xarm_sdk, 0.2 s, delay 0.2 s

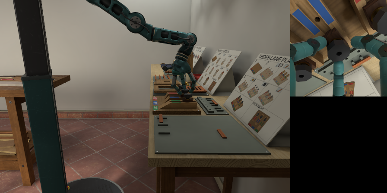R 547 -220 80, 25 0 -97, 97 2 25, 44, tips 0 -30 152, 27 15 153, -26 15 153. Base. Camera -27 -1055 321, 38 89 -26, 92 -39 -1
arm.set_servo_cartesian([546.6, -219.5, 80.2, 165.6, 0.0, 91.0])
arm.set_gripper_position(254)
arm.move_thumb(0.0, -30.3, 152.3)
arm.move_index(26.6, 15.3, 153.0)
arm.move_middle(-26.2, 15.1, 152.8)
base.move(0.0, 0.0, 0.0)

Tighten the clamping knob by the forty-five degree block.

arm.set_servo_cartesian([547.2, -220.3, 79.6, 165.8, 0.2, 142.2])
arm.set_gripper_position(251)
arm.move_thumb(0.0, -29.8, 152.3)
arm.move_index(26.5, 15.6, 152.9)
arm.move_middle(-26.6, 15.6, 152.7)
